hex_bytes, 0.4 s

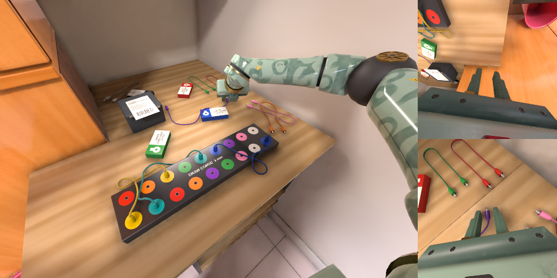R 79 363 576, -5 80 60, 100 -1 9, 26. L -358 214 103, -17 87 47, -94 0 -34, 26. Base. Head -20 47. Camera 382, 0 73 68, 100 0 0

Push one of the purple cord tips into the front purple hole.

87B7F36E67C28A483CC42800800800800800800C43800800800800800
